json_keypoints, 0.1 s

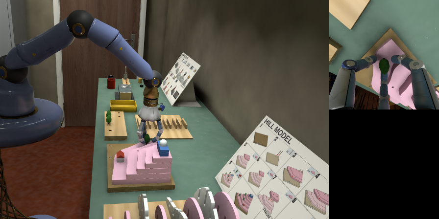R 580 -92 68, -2 -4 -100, 25 -97 3, 39, tips 0 -28 147, 24 13 146, -24 14 146. Base. Camera 389 -1132 617, 22 90 -36, 98 -20 9
{"arm": {"points": [582.5, -87.6, 188.0, 572.4, -63.9, 67.1, 587.4, -120.9, 69.1], "thumb": [0.0, -27.6, 146.7], "index": [23.5, 13.5, 146.5], "middle": [-24.2, 13.7, 146.2]}, "base": [0.0, 0.0, 0.000]}

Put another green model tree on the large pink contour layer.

{"arm": {"points": [582.9, -87.2, 206.0, 572.6, -62.5, 85.1, 588.1, -121.4, 87.1], "thumb": [0.0, -29.4, 146.7], "index": [25.3, 14.7, 146.5], "middle": [-24.4, 14.3, 146.2]}}
